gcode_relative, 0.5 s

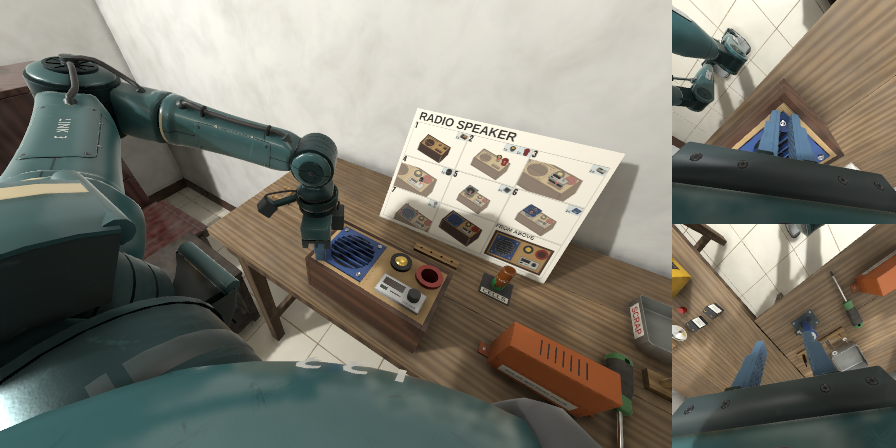R 334 -435 1064, 1 0 -100, 36 93 1, 49. L 338 274 914, 0 0 -100, 82 57 0, 12. Base. Head 37 45. Camera 94 49 1322, 56 43 -71, 61 -80 0

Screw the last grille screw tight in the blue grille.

T2 G91 G1 X-1.8 Y-4.1 Z0.3 A-0.2 B-0.3 C51.4 S12.5
